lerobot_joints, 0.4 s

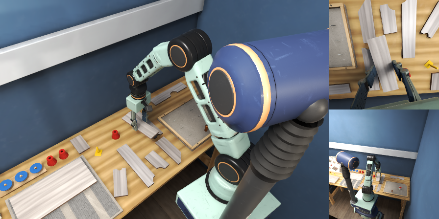R joints -12 35 -3 105 3 39 -11, 512 75 104, 1 0 -100, -30 95 0, 56. Torso joints 402. Base. Camera -151 418 975, 56 -41 -72, -56 -83 4
{"j1.pos": -11.6, "j2.pos": 35.3, "j3.pos": -3.4, "j4.pos": 105.0, "j5.pos": 2.8, "j6.pos": 39.3, "j7.pos": -10.9, "grip.pos": 41, "t1.pos": 402.2, "forward.pos": 0.0, "left.pos": 0.0, "turn_left.pos": 0.0}

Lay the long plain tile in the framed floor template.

{"j1.pos": 4.3, "j2.pos": 34.7, "j3.pos": 3.7, "j4.pos": 104.2, "j5.pos": -2.8, "j6.pos": 41.3, "j7.pos": -44.0, "grip.pos": 33, "t1.pos": 402.3, "forward.pos": 0.0, "left.pos": 0.0, "turn_left.pos": 0.0}
